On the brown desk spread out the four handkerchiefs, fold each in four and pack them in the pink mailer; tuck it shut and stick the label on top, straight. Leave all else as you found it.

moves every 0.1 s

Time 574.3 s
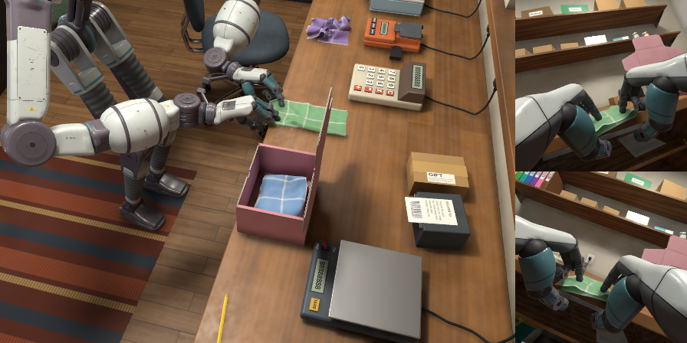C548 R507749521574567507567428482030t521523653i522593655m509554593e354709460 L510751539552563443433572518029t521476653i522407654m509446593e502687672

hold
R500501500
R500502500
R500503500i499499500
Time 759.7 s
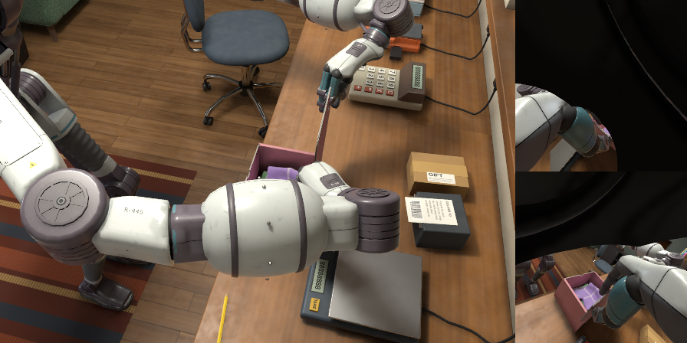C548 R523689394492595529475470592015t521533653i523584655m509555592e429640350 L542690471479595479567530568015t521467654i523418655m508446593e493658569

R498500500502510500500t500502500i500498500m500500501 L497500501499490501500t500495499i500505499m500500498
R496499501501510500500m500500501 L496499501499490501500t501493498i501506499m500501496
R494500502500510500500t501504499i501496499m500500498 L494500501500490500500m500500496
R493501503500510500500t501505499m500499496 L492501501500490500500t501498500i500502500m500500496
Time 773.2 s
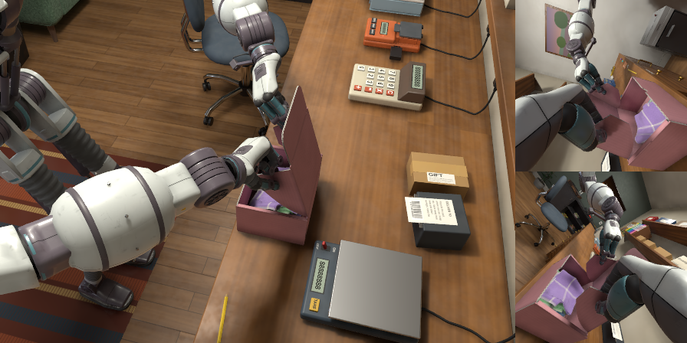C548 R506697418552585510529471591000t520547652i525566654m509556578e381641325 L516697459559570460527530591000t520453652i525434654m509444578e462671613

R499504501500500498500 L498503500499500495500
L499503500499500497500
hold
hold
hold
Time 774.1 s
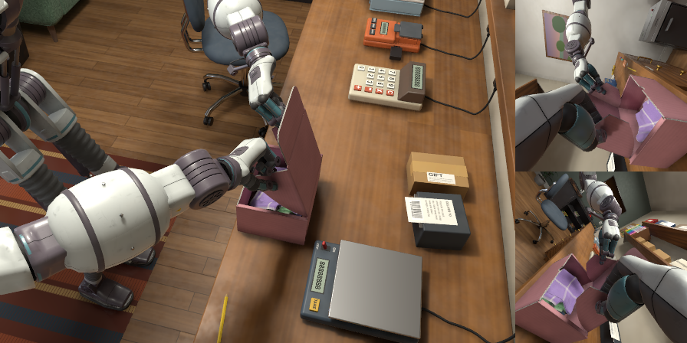C548 R506698418556582509528471592000t520548652i525566654m509556578e379641325 L515698459565564458530529591000t520453652i525434654m509444578e458674614

R496507501499500495500 L496507501497500488500
R496508501498500494500 L495509501497500487500
R495509501498499494500 L495509501497500486500
R496509501498499494500 L495509501497500485500
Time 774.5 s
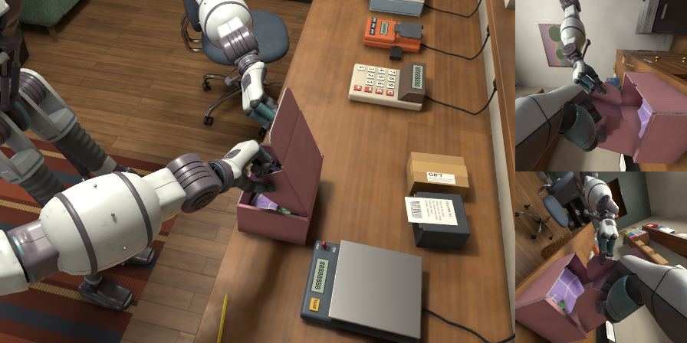C548 R504700419562578507525471592000t520548652i525566654m509556578e376643325 L514700460575549456535527590000t520453652i525434654m509444578e450682616

R496509501498500494500 L496509501496500485500
R496509501498500494500 L496509501496500485500
R496508501498499493500t500506499i501493497 L496509501496500485500
R496509501499499493500 L496510501496500485500
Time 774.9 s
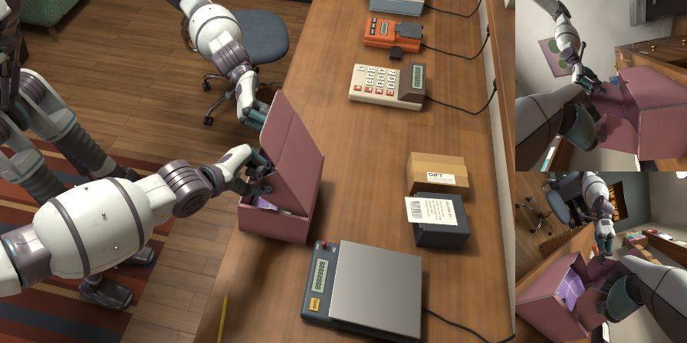C548 R502702419569572506522472593000t519548652i525566654m509556578e372645324 L512703461583530453540525588000t520453652i525434654m509444578e438692615

R496509501499500493500 L496510501497500485500
R496509500498500494500 L496510502497500485500
R497509500498500494500 L497510502496500486500
R497509500498500494500 L497510501496500486500
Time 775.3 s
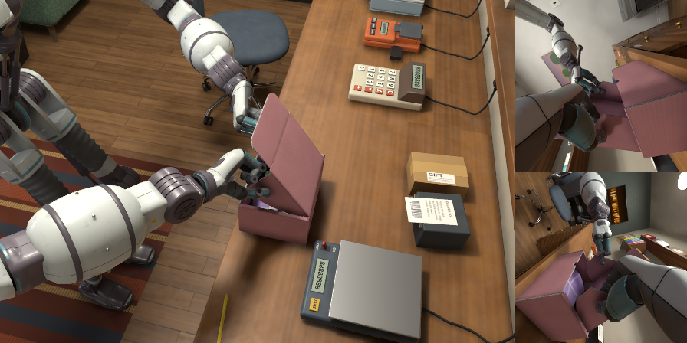C548 R501705419576565504519472594000t519548652i525567654m509556578e368649325 L511706461587510452545521587000t520453652i525434654m509444578e426701613

R497509500499500494500 L497509501497499487500
R497508500499500494500 L498508501497499488500
R498506499499500496500 L499506501498500492500
R500504500499500498500 L500504501499500495500
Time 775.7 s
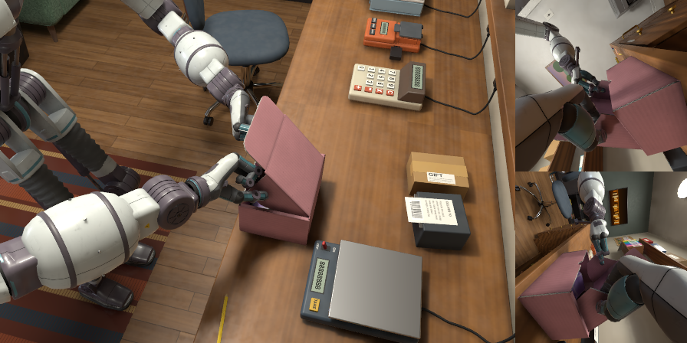C548 R500708419580559503517472594000t519548652i525566654m509556578e364655326 L510708462588494452548517586000t520453652i525434654m509444578e418708609

R501502500 L500501500
L500501499500500499500
hold
hold
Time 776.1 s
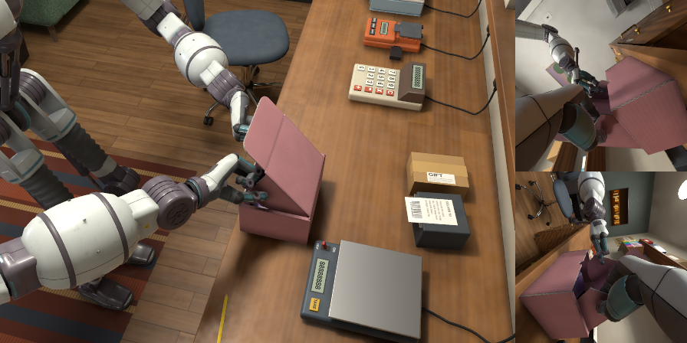C548 R500708419581559503517472595000t518548652i525566654m509556578e364655327 L510708462588492452548516586000t520453652i525434654m509444578e417708609

Rt501505498i501494498
Rt500502499i500498499
Rt500499500i500501500
hold
Rt501499500i500501500
Rt501499500i500501500
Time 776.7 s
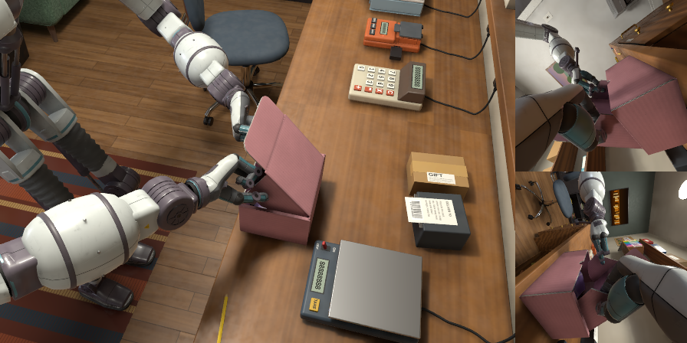C548 R500708419581559503517472595000t518545652i525568654m509556578e364655327 L510708462588492452548516586000t519453652i525434654m509444578e417708609

Rt501497500i500503500
Rt502493500i499508500m500498503
Rt503490501i499510501m500499504
Rt503490501i498509501m500499509
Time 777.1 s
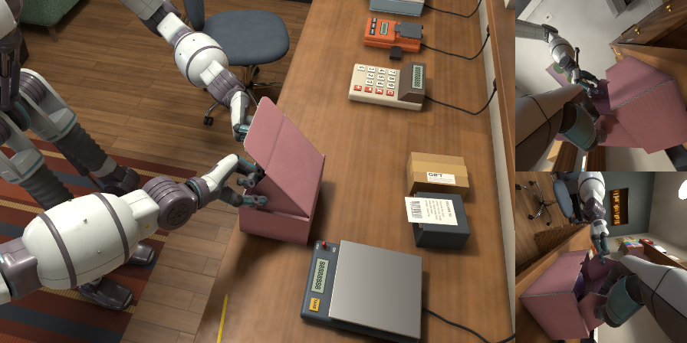C548 R500708419581559503517472595009t520536653i524577654m509555582e364655327 L510708462588492452548516586000t519453652i525434654m509444578e417708609

Rt503493501m500501506
Rt502496500m500500504
Rt502499500m500500503
Rt500503500m500500503
Rt499504500m500500503
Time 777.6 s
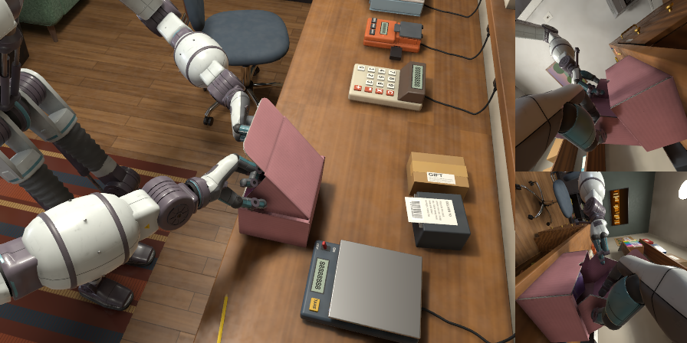C548 R500708419581559503517472595015t522531653i523580655m509555589e364655327 L510708462588492452548516586000t519453652i525434654m509444578e417708609

Rt499504500m500500503
Rt499504500 Lt502493499i501507498
Rt499504499m500500503
Rt499504499 L500501500
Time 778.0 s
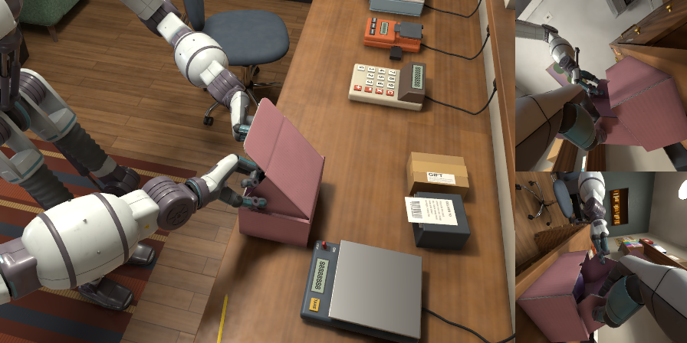C548 R500708419581559503517472595013t521534654i523580655m509554592e364655327 L510708462588492452548516586000t519453653i525435654m509444578e417708609

Rt500504499 Lt502491498i501508497
R500500500m499500502
R498497499
R493494497
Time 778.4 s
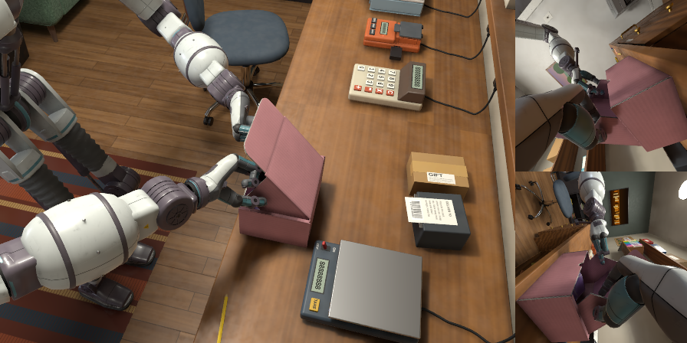C548 R500708419581559503517472595011t521536653i523580655m508554594e364655326 L510708462588492452548516586000t519453653i525435654m509444578e417708609

R484489496501500500500m500500499
R477485496501501500500t501499500i500503500
R476482493502502501500t500496500
R479481488503504502500 L500501500500500499500
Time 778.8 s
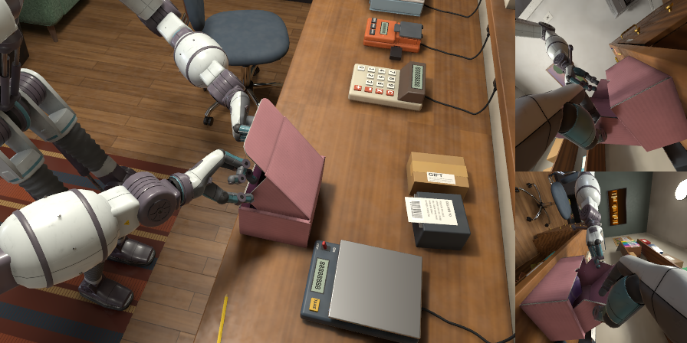C548 R491702417580559502519471594012t521535653i523582655m508554593e355651325 L510708462587492452548516586000t519453653i525435654m509444578e417708609

R486479476504506503500 L500501500499500498500
R491480469504507504500 L500501500499500497500
R494478466505507504500 L500501500
R495479472505507504500t500498500i499502500 L500501500500500497500
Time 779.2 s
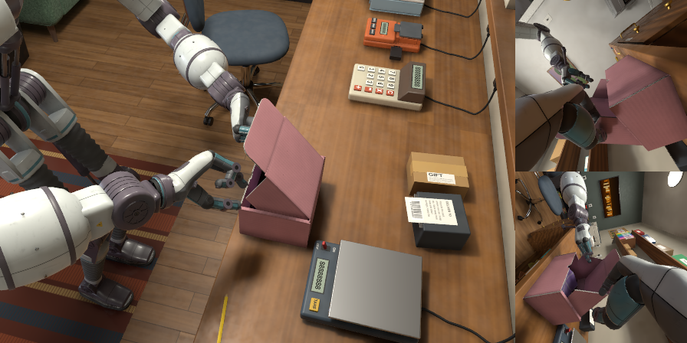C548 R486693405577563499529467590015t521533653i523583655m508554593e344641322 L510709462587489452549516586000t519453653i525435654m509444578e416709608

R500478483506508504500t500494500i499506500 L500501500499500497500
R505477493506509505500t500491500i498509500 L500501500499500498500
R510475498506510505500t500492501i499508500 L500501500500500498500
R514473499506511505500 L500501500500500498500
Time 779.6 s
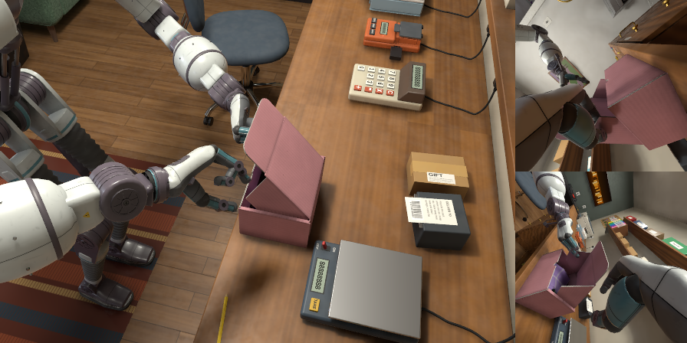C548 R487683400572569495542461582027t521525653i522591655m508554593e341641322 L510709462587485452550514586000t519453653i525435654m509444578e415710607

R517473500506511505500 L500501500499500498500
R519474501506510504500t501499500 L500501500499500498500
R519475502506510504500 L501501500500500498500
R518478502507510505500t501500500 L500501500500500498500
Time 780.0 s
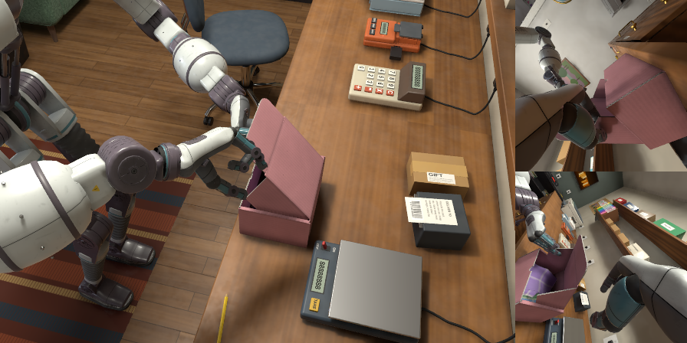C548 R494673400566575492557458571030t521523654i522593655m508554593e349649324 L510709462586482453550514586000t519453653i525435654m509444578e414711606

R516482504507510505500t500497500i500503500 L500501500499500498500
R514487506506510505500t500493500i500507500 L500501500499500498500
R512490509506510505500t500492500i500507500 L500501500500500498500
R512491513506510504500e529520510 L500500500500500498500
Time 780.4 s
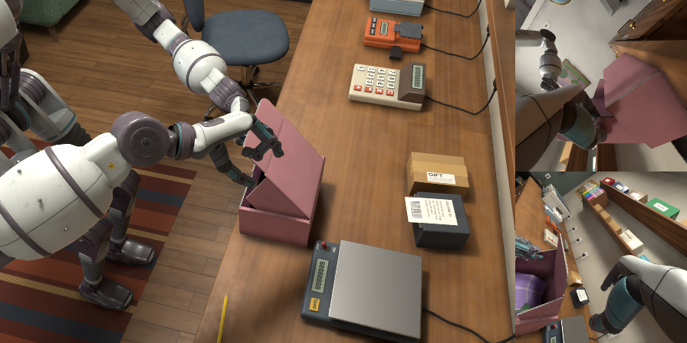C548 R500667402559581491569456557039t521517654i522599655m508554593e359657327 L510709462586480453550513586000t519453653i525434654m509444578e413712605

R513492518506510504500e534522513
R514493523506510505500e540524516 L500501500500500499500
R514493526506510505500 L501501500500500498500
R514494528506510505500
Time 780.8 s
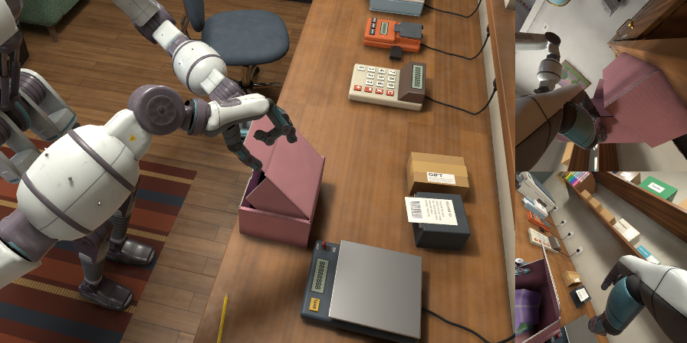C548 R505664411551585491580457542042t521515654i522600655m508554593e375666333 L510709462585477453550512586000t519453653i525434654m509444578e412713604

R513495529506510505500 L500500500499500499500
R513496530506510505500 L500500500499500499500
R511497531506510505500 L500501500500500498500
R510498531506510505500
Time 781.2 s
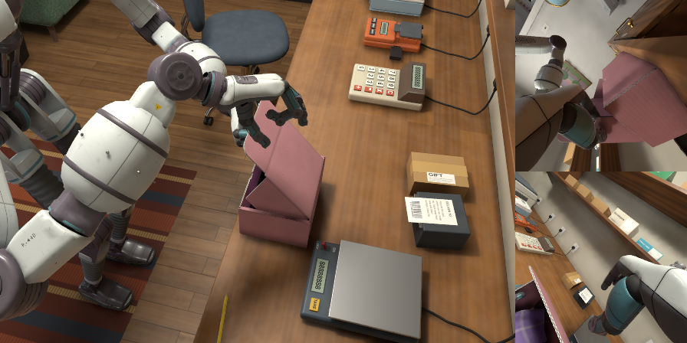C548 R510662424543590493588460525042t521515654i522600655m508554593e394675344 L510709462585475453550512586000t519453653i525435654m509444578e412714604

R509501531505510505500
R507504532506510505500e536511529 L500500500500500499500
R505508534506509505500
R504510534506509505500
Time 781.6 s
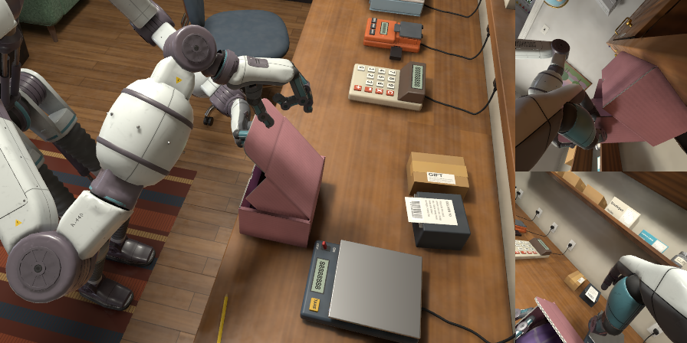C548 R513664437536593496593465509042t521515654i522600655m508554593e410680356 L510709462585474454550511586000t519453653i525435654m509444578e411714603

R503512532505509505500 L500501500500501499500
R502510528504507504500
R501507520503505502500
R501504511501503501500
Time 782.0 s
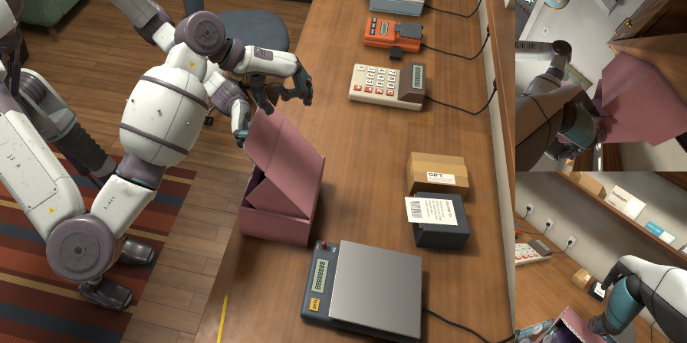C548 R514668449530595499595470497042t521515654i522600655m508554593e419686368 L510709462584474453551511585000t519452653i525434654m509444578e412714603

R500502504
hold
hold
R500501500
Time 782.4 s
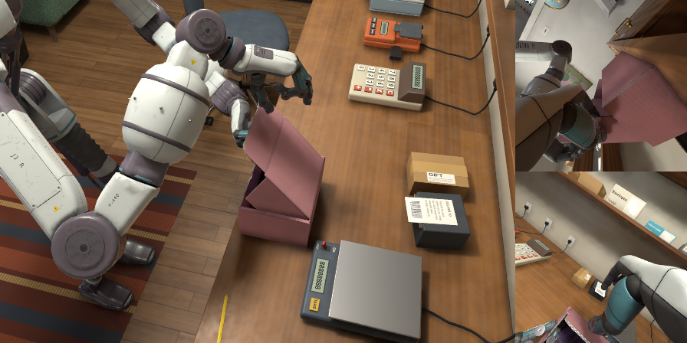C548 R514668450530595498595470496042t521515654i522600655m508554593e420686369 L510709462584474453551511585000t519452653i525434654m509444578e412714603

R499502500
R497504500501500500500
R496505500
R495506501500500501500
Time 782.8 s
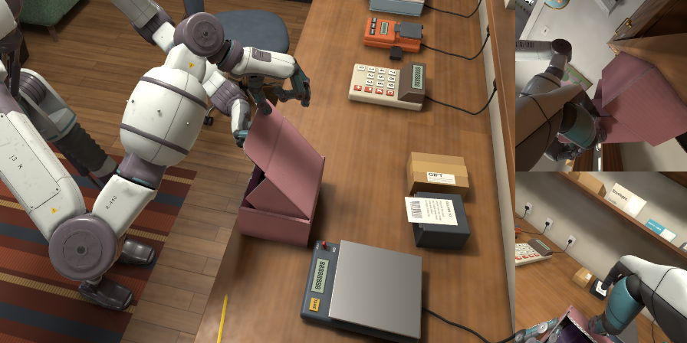C548 R513670450530596499595470495042t521515654i522600655m508554593e418687369 L510709462584474453551511585000t519453653i525434654m509444578e412714603

R494506502
R494507502
R494507501
R494508501
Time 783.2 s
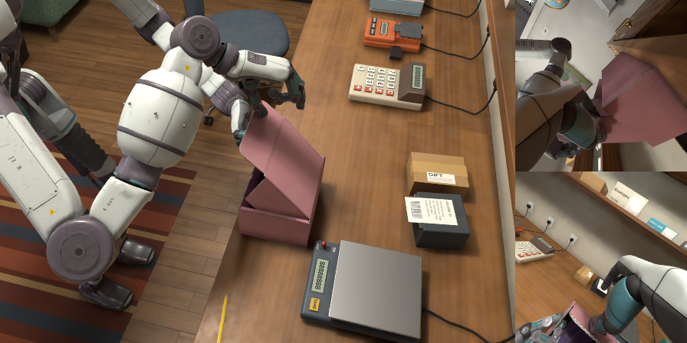C548 R510673451529596499596471495041t522516654i522600655m508554593e416689369 L510709462584474453551511585000t520452653i525434654m509444578e412714603

R494509502t500499499e494503497
R494509502 L501499500
R495509501t500497500
R496510501
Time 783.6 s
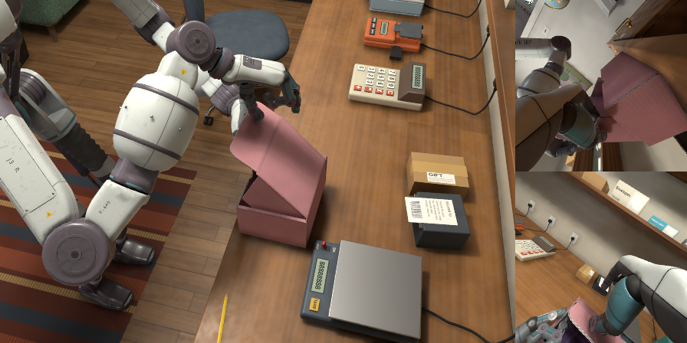C548 R508676451529596499596471495040t522517653i522600655m508554593e414690368 L510709462584474453551511585000t520452653i525434654m509444578e412714603

R497511501t499495500 Lt502495498i501505498
R498511501 Lt502498499i501502499m500500501
R498511501t499495500 Lm500501502
R498511500 Li500503499m500501503
